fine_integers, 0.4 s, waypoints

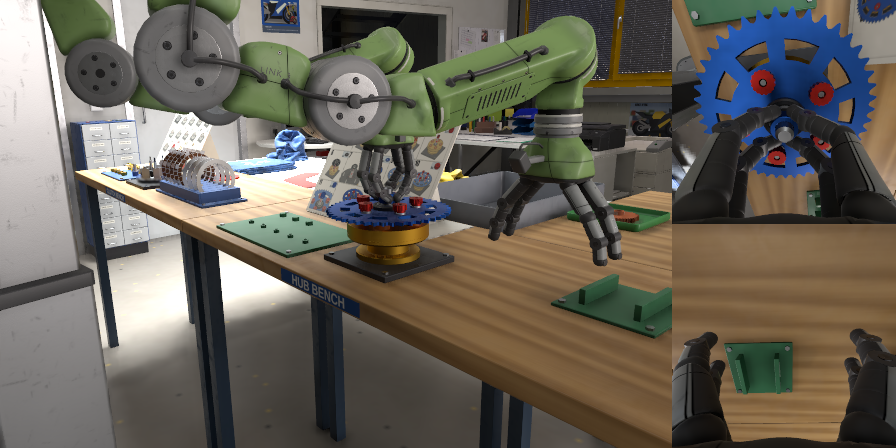R 459 -403 961, 0 0 -100, 16 99 0, 126, tips 19 -81 143, 18 80 143, -18 81 143, -18 -81 143. L 519 -66 981, 0 1 -100, 95 -30 0, 5, tips 19 10 146, 18 -11 146, -18 -9 145, -18 9 145. Base. Camera -272 -695 1183, 70 67 -25, 69 -72 -3
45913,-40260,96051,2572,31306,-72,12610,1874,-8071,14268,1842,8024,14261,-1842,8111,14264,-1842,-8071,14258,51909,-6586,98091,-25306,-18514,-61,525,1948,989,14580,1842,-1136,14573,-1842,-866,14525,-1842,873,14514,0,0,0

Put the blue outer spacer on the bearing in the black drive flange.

45886,-40255,96065,2572,31305,-74,12610,1873,-8123,14277,1842,8095,14244,-1842,8073,14256,-1842,-8049,14306,51891,-6549,97865,-25314,-18528,-79,983,1935,1271,14616,1842,-1421,14622,-1842,-1168,14560,-1842,1131,14578,-4,5,1
